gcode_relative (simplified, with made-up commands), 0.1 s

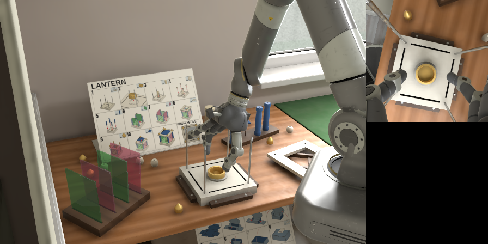R 465 -166 100, 21 27 -94, 84 -54 4, 81, tips 0 -53 176, 30 122 159, 0 51 178, -30 121 160. Base. Camera 22 922 793, 41 -80 -44, -89 -45 -1

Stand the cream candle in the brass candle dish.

G91 G1 X-0.3 Y0.3 Z9.7 A0.0 B0.0 C0.0 S81.6
